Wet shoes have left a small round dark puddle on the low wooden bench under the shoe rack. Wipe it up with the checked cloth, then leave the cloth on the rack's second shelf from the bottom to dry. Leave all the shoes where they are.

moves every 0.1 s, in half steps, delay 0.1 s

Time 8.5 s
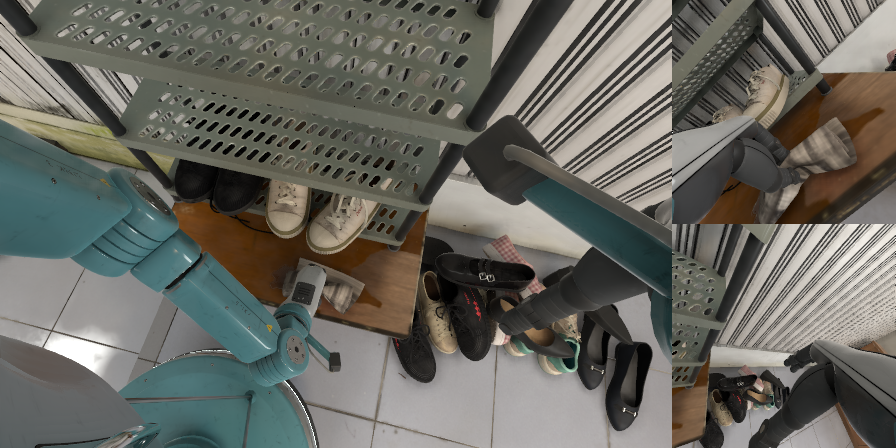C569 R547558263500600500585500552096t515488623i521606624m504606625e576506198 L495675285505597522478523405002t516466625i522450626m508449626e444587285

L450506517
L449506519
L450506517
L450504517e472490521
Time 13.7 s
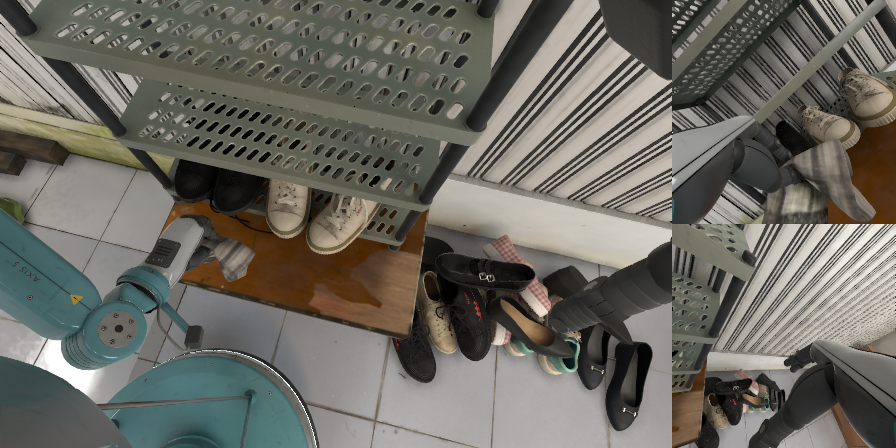C569 R546542263501600500585499552096t515488623i521606624m504606625e572490194 L452638297510592538480540410002t516466625i522450626m509449626e400559292

R500456500e485452487 L500456500e481460478
R500460500e485456487 L500460500e483462479
R500462500e485456489 L500460500e483462479
R500460500e485456489 L500460500e483462477
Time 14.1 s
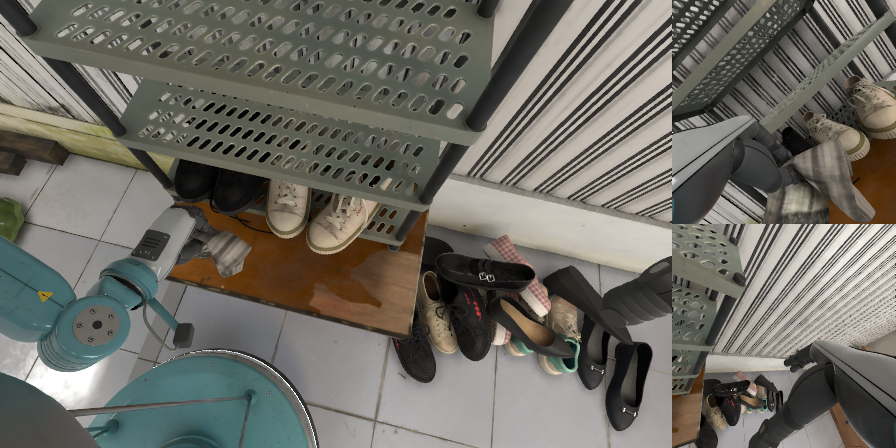C569 R546532263501600500585499552096t515488623i521606624m504606625e568478191 L452628297510592538480540410002t516466625i522450626m509449626e395548286

R500458500e485456489 L498458500e483462477
R502462500e485458489 L498460500e485462477
R502462500e485456489 L500460498e484462475
R500458500e486454491 L500458498e484462473
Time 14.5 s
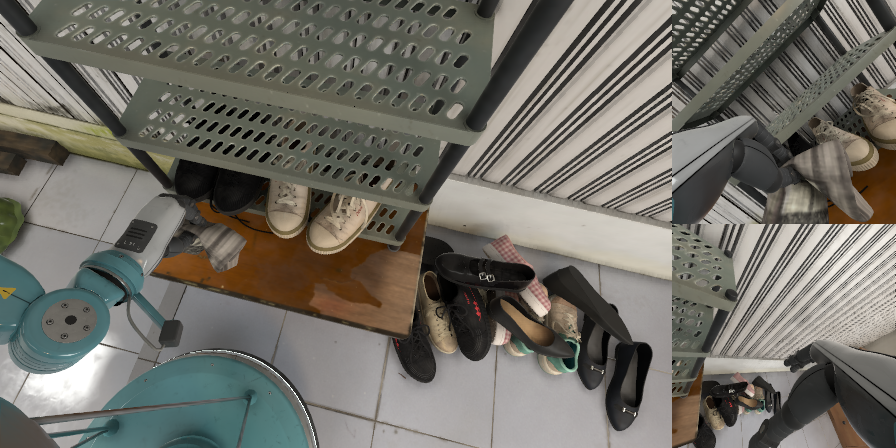C569 R547524263501600501585499552096t515488623i521606624m504606625e565468188 L452619297510592538480540410002t516466625i522450626m509449626e391540281

R500460500e486458491 L500460500e484462473
R500464502e486460493 L498462500500500502500e484462467
R500472502498500502500e486462493 L498468500e488464462
R500482500e490472494 L498478498e488474462
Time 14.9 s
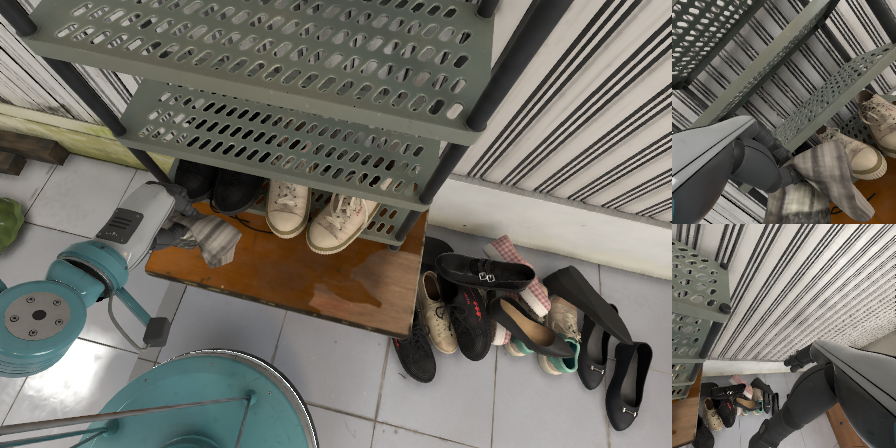C569 R547516263500600500585500552096t515488623i521606624m504606625e562460187 L452611297509592538479539410002t516466625i522450626m509449626e388532274

R502494500 Le489490470
hold
hold
L500498500
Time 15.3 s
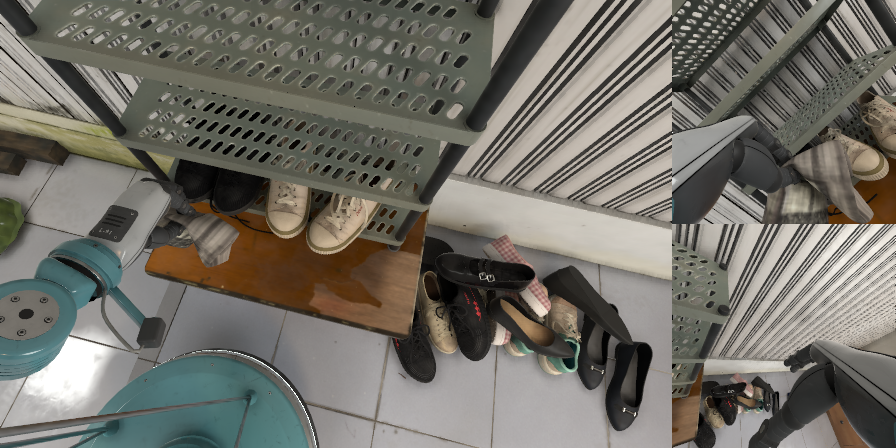C569 R547516263500600500585501552096t515488623i521606624m504606625e561459186 L452610297509592538479539410002t516466625i522449626m509449626e387531270

hold
hold
hold
hold
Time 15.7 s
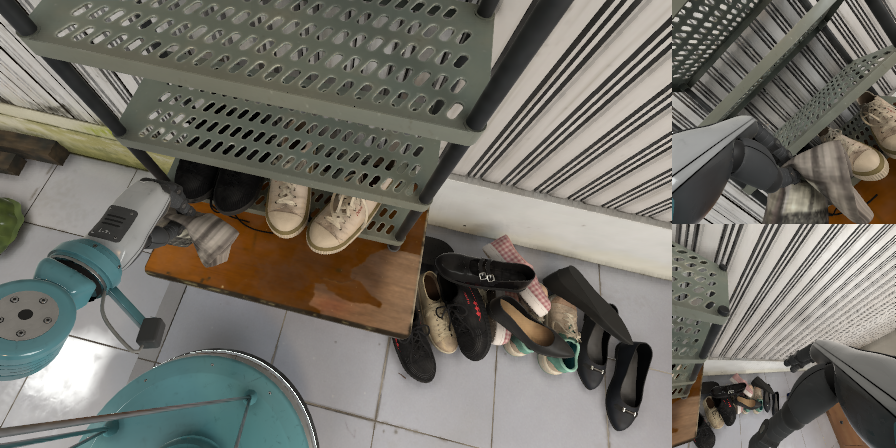C569 R547516263500600500585500552096t515488623i521606624m504606625e561458186 L451610297509592538479539410002t516466625i522449626m509449626e387531270

hold
hold
hold
hold
